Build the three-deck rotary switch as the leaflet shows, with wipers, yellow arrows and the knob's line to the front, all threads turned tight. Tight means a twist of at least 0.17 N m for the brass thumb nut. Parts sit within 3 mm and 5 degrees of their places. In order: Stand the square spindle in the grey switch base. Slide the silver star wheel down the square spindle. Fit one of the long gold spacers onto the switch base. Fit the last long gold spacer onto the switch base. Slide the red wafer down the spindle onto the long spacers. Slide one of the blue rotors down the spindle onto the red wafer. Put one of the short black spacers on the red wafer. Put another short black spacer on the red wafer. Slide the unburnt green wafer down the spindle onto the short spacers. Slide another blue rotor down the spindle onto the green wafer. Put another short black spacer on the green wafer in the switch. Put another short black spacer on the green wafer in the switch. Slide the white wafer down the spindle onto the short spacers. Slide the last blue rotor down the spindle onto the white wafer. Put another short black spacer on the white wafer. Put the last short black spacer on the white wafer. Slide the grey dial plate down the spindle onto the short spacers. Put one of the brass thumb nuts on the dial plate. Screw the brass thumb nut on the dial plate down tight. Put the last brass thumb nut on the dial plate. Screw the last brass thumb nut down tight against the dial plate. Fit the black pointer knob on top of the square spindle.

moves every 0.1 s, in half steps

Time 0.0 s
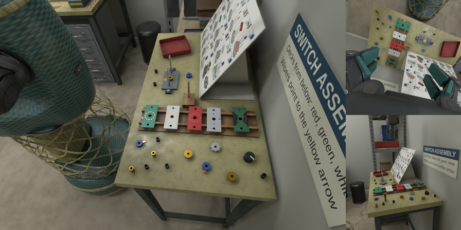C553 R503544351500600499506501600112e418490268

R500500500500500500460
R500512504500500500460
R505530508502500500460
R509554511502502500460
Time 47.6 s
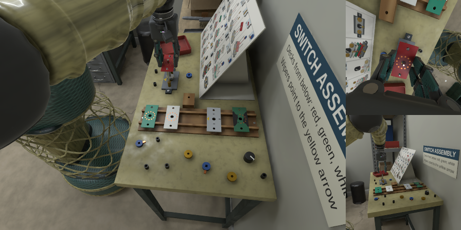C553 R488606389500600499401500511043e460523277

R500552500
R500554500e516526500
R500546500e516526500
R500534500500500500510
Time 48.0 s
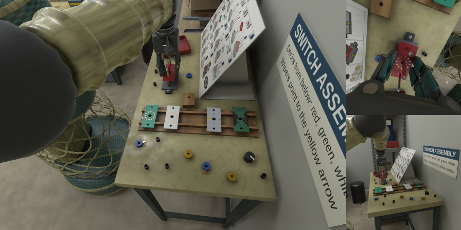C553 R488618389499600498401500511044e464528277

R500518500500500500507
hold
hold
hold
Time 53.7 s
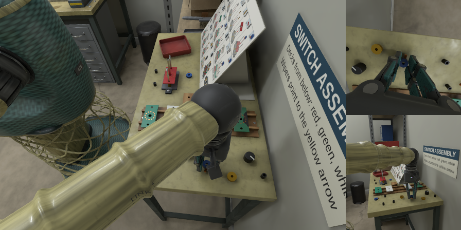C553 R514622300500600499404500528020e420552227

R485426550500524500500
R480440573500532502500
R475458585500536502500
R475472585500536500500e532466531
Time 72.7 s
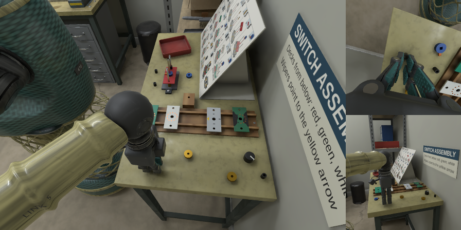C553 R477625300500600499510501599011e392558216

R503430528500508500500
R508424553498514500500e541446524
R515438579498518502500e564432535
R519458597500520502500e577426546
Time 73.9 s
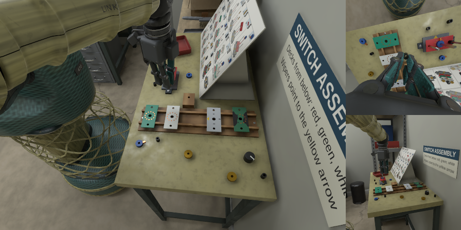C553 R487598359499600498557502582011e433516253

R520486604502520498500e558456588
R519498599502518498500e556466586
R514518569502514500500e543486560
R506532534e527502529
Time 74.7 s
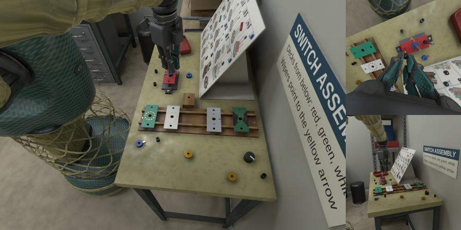C553 R491602377500600499567501574011e447509272

R500504500
R500508502
R500510502
R500510500
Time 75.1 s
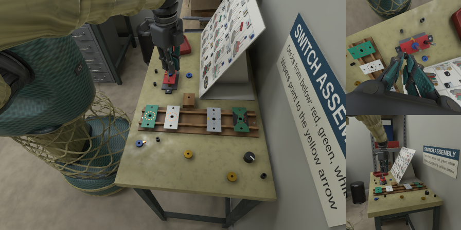C553 R491603377500600499567501574011e447510272

R500510500
R500512500
hold
hold
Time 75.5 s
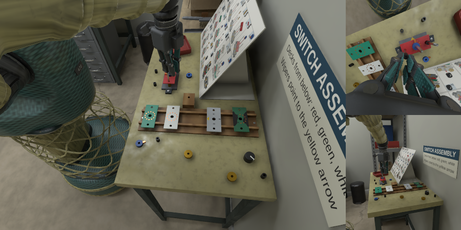C553 R491605377500600499567501574011e448510272

hold
R500518502e508510499
R500536502e514514502
R500550500e519516504
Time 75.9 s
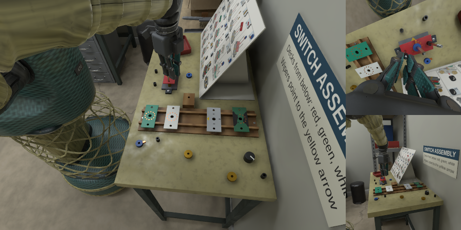C553 R491610377500600499567501575011e449512272

R500550500e519518504
R500544500e517516504
R500532500500500500510e513512505
R500516502500500500507e506506503
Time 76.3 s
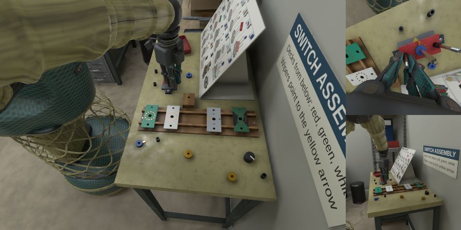C553 R491619377499600499567501574021e453515273

Re502502500
hold
hold
hold
R500478500
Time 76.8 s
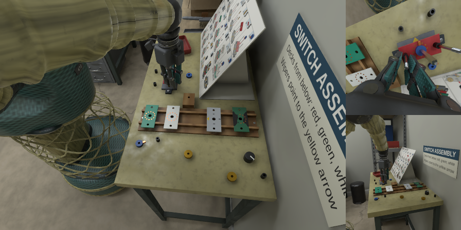C553 R491619377500600499567501574018e453515274

R500454500
R498428500e473476491
R496416496500498500540e468478485
R487428475500490500540e458486466
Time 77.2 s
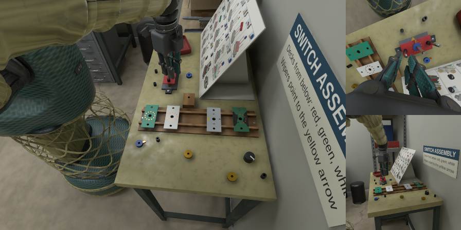C553 R490605376500600499566501575019e447511271

R473452453500480500540e452502447
R463486436500474500540e454524433
R462514430500468500540e458536428
R462526432498466502536e460542430
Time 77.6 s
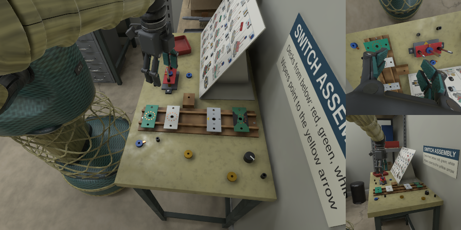C553 R483601364500600499551500586095e437515257

R463528436498466502500
R463532438498466500500
R465538437500466500500
R468554443500468500500e464556444
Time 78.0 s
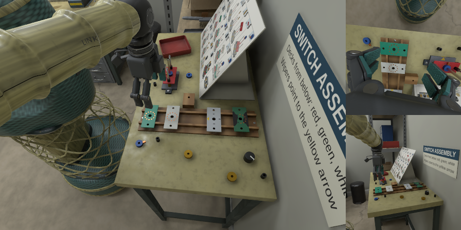C553 R475608350500600499526501596108e427524243

R475564452498470500500e479558456
R485560471498480502500
R493544491500490502500
R498524500500496500500
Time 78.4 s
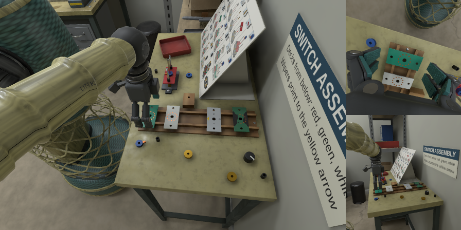C553 R471619343500600499511501599108e425534236

hold
hold
hold
hold
R500512504
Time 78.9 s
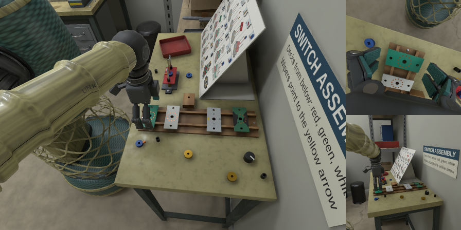C553 R471621343500600499510501599108e425534237

R501526506
R499530506
R498524502e510512501
R500514500e506510499
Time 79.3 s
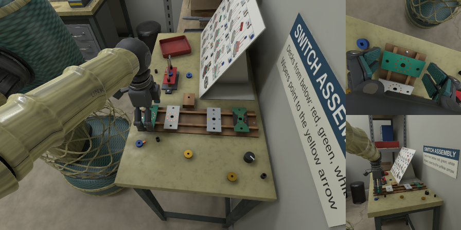C553 R471627344500600499510501599108e428536238

R500504500e502504500
Re500502500
R500498500500500500482
R500500500
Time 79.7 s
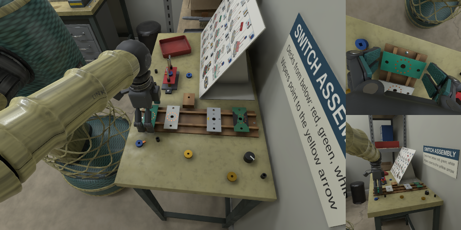C553 R471627343500600499510501599107e428536237

hold
hold
hold
hold
R500476502
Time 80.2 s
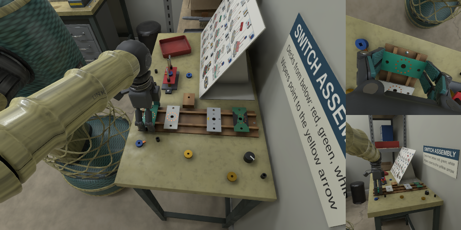C553 R471627343500600499510501599093e428536237

R500450502
R503424510e485468508
R507410523e494460517
R517418548e521450540
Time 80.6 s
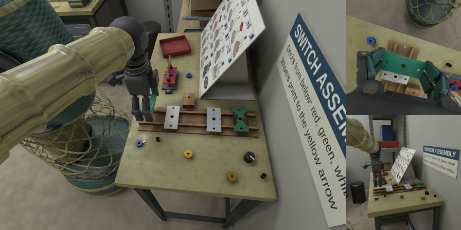C553 R472612346500600499510501599093e425529239

R526436574e547444563
R532456591e563446580
R533472597e568454585
R535482597e568464587
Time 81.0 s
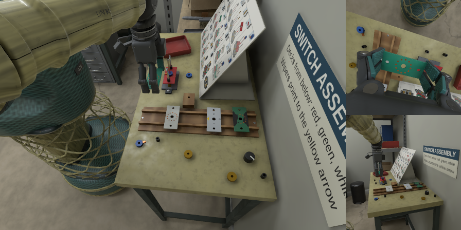C553 R479602364499600498510502599093e437518255

R535486601e568470589
R535494601e564476591
R532504593e558484586
R523518564e545500559
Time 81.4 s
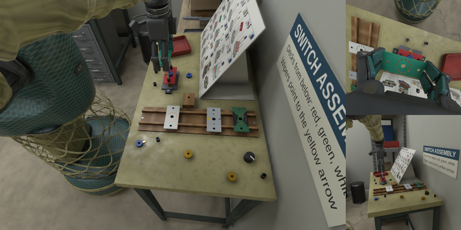C553 R486600385499600498510502599093e452512275

R512530533e530508531
R505522510e513508511
Re502504500
R500500500
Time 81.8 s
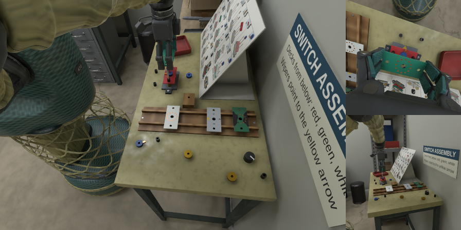C553 R488604389500600499510501599093e455513279

hold
R500502500
R500504500
R500506500500502500500
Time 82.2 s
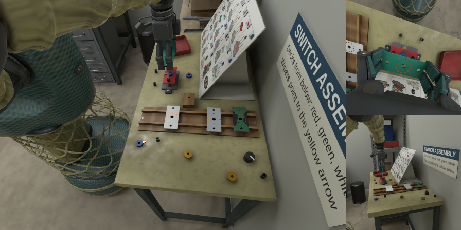C553 R488605389500600499510501599093e456513279

R500508500
R500510500
R500512502
R500514502
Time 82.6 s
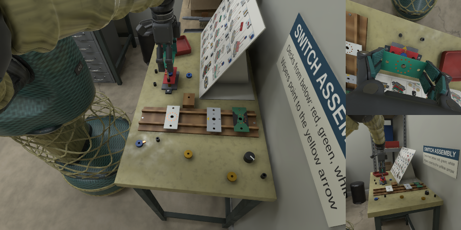C553 R488607389500600499511501599093e456514280

R498514500
R498512500
R500508500
hold
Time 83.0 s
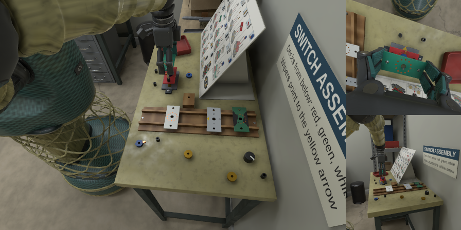C553 R488610389500600499511501599093e457514280

hold
hold
R500512502e508510501
R500528502e512516503
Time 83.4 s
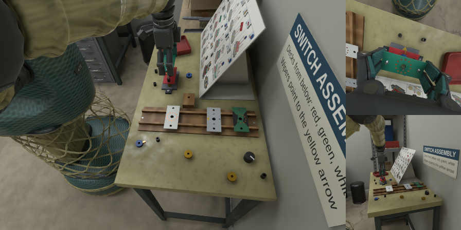C553 R488612389500600499511501599093e458515280

R500538500e515518504
R498540500e513514505
R498534500e513512505
R500524500500500500510e508510503
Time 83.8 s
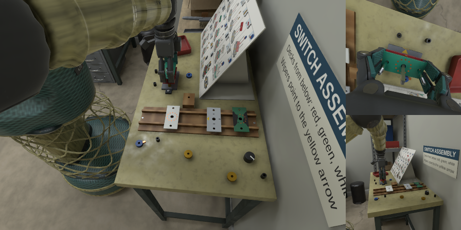C553 R488619389500600499511501599093e461518281

R500510500500500500509
R500502500
hold
hold
hold
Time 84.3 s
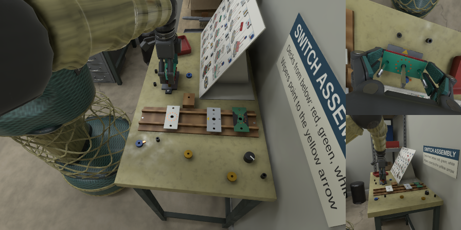C553 R488620389500600499511501599102e461519281

R500478500
R500454500e483482494
R498428502e477474490
R502414502500504500460e473470493
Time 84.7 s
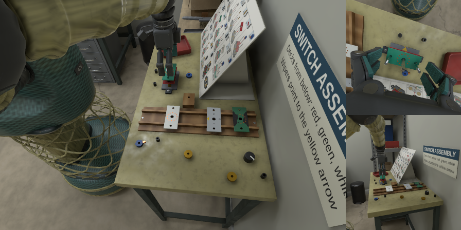C553 R488609389500600499512501599102e458515280

R519418506498524500460e474462505
R535432510498546500460e482462522
R550460517500562500460e494466533
R558486518500570500473e503472542
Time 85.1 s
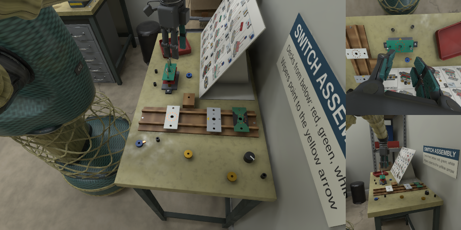C553 R496596392500600499547501588047e454507284

R556510516500574500500e507476546
R548528513500576498500e509482543
R531542509500574498500e509484541
R519554506500574498500e508484539
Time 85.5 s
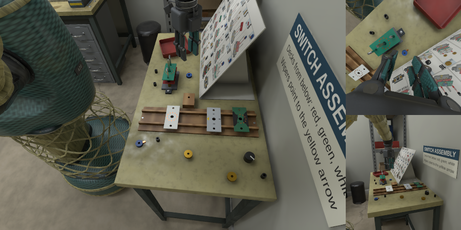C553 R506603394499600499588501548038e456503293

R510564503500574498500e508486539
R504568502500570500500e508488539
R500558500500552500500e507494531
R500542500500530498500e506500521
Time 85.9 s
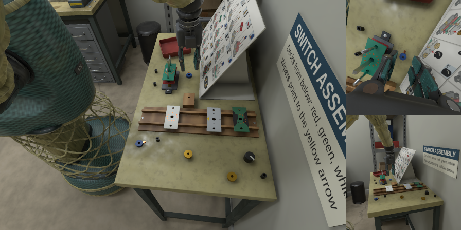C553 R507617394499600499600501505038e458501302

R500524500500514498500
R498508500
hold
R500500500
hold
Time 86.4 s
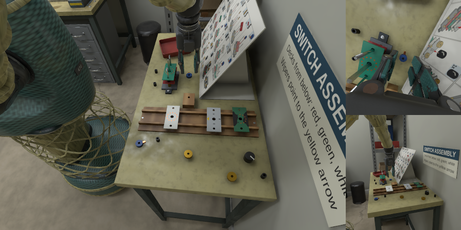C553 R506619394500600499600500501038e458501303

hold
R500516502
R498534500500502500500
R498542500e517516506
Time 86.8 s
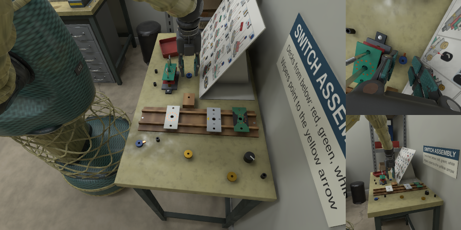C553 R506624394500600498600500500038e459502305

R500534500
R500518500
hold
hold
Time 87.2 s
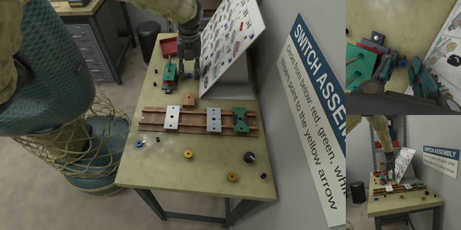C553 R506627394500600499600500500038e462504305

R500500500500500500478
hold
hold
hold
hold
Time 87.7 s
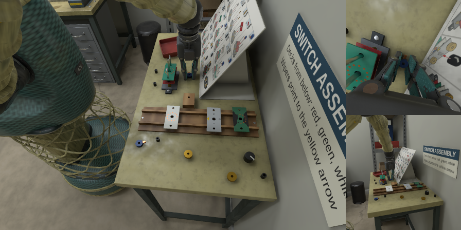C553 R507627394500600499600500500020e462504305

R498500500500500500496
hold
hold
hold
R500480502
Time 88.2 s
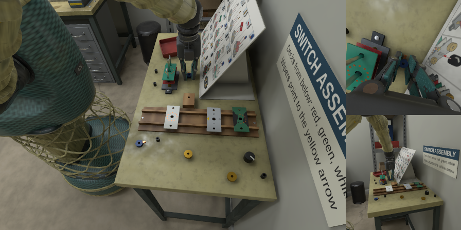C553 R506627394500600499600500500019e461504305

R500456500500496500500e485488488
R498430500500472500500e481492470
R496418498500448500500e481498458
R490422497500434502500e485504455
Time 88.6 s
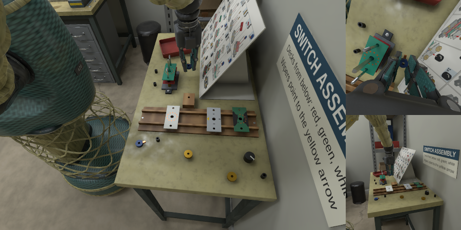C553 R506614394500600499598500521019e457502299

R483430496500426502500e487510455
R475440495500424500500e489514457
R469446491500424500500e489514457
R460452488500426502500e487514457
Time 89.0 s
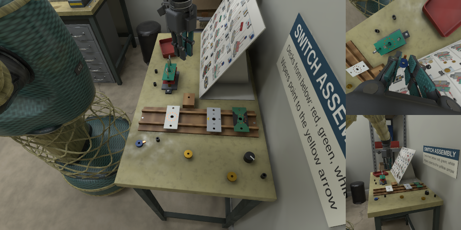C553 R501600393501600499571500570019e454504289

R454460487500426502500e487516457
R446478486500426500500e489520459
R444500486498430500500e496526462
R465520492498450502500
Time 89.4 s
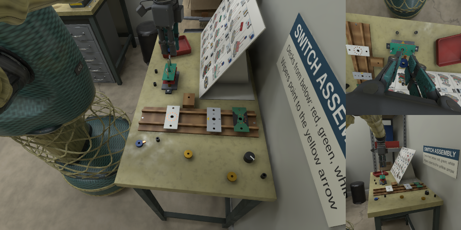C553 R489595390501600499523501597019e452508280

R488532497500472502500
R498526500
R500512500500498500500
hold
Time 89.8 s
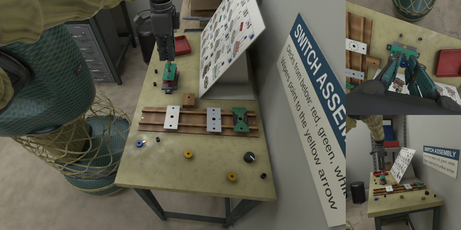C553 R488600389500600499511501599019e454511279

R500500502
hold
hold
R500504500
R498508500500502500500
